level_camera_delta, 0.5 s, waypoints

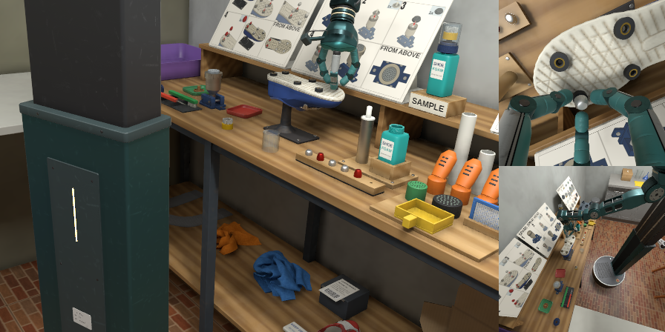R 245 324 1413, 5 98 18, 25 -19 95, 27, tips 0 -22 152, 18 11 152, -19 11 152. Base. Camera 504, 2 38 93, 100 -6 0

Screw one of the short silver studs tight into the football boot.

R500500501496369498501t500500500i500500500m500500500 B500500499
